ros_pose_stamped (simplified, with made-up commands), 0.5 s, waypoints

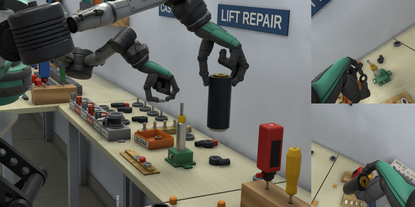R 609 -180 325, 2 -2 -100, 99 16 1, 44, tips 15 17 124, 23 76 125, 6 76 125, -10 43 56, -22 41 51. L 492 181 184, 8 -7 -99, -91 -41 -4, 12, tips 18 -28 107, 18 -64 108, 6 -45 62, -10 -42 56, -22 -41 51. Camera 444 -1297 535, 2 97 -23, 100 -1 2
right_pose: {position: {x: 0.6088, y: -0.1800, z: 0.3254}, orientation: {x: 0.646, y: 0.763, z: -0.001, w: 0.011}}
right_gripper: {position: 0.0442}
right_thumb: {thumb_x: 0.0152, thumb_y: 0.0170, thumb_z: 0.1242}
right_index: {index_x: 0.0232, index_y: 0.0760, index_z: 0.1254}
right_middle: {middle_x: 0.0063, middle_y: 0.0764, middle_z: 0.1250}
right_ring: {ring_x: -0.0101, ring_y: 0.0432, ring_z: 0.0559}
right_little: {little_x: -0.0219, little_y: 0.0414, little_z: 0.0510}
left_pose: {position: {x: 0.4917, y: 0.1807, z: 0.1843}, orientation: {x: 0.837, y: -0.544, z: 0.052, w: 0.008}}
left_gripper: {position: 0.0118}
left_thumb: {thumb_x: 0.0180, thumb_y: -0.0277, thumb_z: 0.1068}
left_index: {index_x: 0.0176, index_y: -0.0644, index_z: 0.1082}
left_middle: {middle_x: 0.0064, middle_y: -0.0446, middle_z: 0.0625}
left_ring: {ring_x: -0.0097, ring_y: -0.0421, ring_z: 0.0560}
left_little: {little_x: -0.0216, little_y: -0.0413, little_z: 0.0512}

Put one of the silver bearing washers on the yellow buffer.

right_pose: {position: {x: 0.6081, y: -0.1799, z: 0.3272}, orientation: {x: 0.646, y: 0.763, z: -0.001, w: 0.011}}
right_gripper: {position: 0.0295}
right_thumb: {thumb_x: 0.0161, thumb_y: 0.0420, thumb_z: 0.1182}
right_index: {index_x: 0.0226, index_y: 0.0649, index_z: 0.1234}
right_middle: {middle_x: 0.0063, middle_y: 0.0626, middle_z: 0.1203}
right_ring: {ring_x: -0.0102, ring_y: 0.0435, ring_z: 0.0557}
right_little: {little_x: -0.0213, little_y: 0.0406, little_z: 0.0517}
left_pose: {position: {x: 0.5494, y: 0.1664, z: 0.1946}, orientation: {x: 0.839, y: -0.541, z: 0.055, w: 0.009}}
left_gripper: {position: 0.0000}
left_thumb: {thumb_x: 0.0172, thumb_y: -0.0326, thumb_z: 0.1043}
left_index: {index_x: 0.0188, index_y: -0.0577, index_z: 0.1056}
left_middle: {middle_x: 0.0064, middle_y: -0.0446, middle_z: 0.0624}
left_ring: {ring_x: -0.0106, ring_y: -0.0428, ring_z: 0.0554}
left_little: {little_x: -0.0214, little_y: -0.0419, little_z: 0.0506}
